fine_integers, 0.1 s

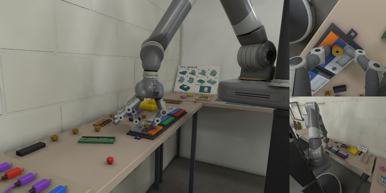R 346 386 852, 4 4 -100, 64 77 5, 33, tips 0 -29 176, 30 124 157, 0 27 178, -30 124 157. Base. Camera -129 963 1085, 64 -75 -17, -76 -65 1
34567,38556,85218,10541,29356,788,3296,0,-2925,17606,3034,12436,15712,0,2701,17824,-3034,12450,15723,0,0,0

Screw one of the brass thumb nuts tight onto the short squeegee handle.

34576,38504,85221,3285,31220,780,3310,0,-2995,17599,3034,12454,15735,0,2659,17817,-3034,12454,15728,-1,1,4
